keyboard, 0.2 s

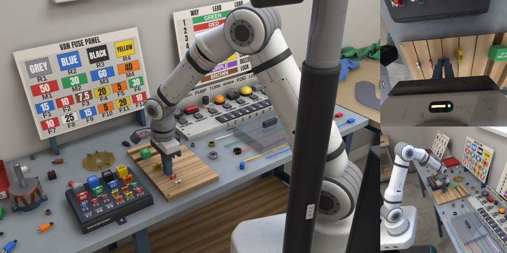R -106 691 922, 1 100 -1, -52 1 85, 6. Camera 725, -3 50 86, 100 5 0

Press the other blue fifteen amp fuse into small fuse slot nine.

> x6
